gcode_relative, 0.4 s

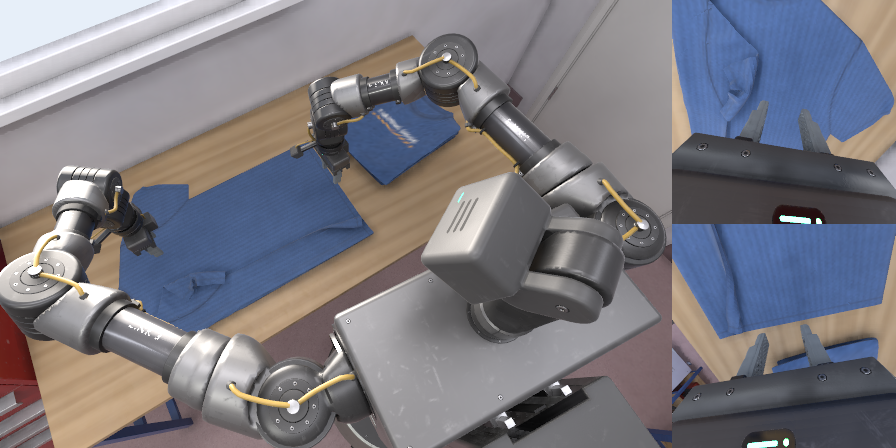R 559 -10 134, 0 0 -100, 99 10 0, 46. L 565 482 133, 0 0 -100, 100 10 0, 43. Base. Camera 48 202 1021, 38 -16 -91, -43 -90 -2

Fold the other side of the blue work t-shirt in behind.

T1 G91 G1 X0.0 Y-0.6 Z-40.4
T2 G91 G1 X-0.7 Y0.6 Z-39.5
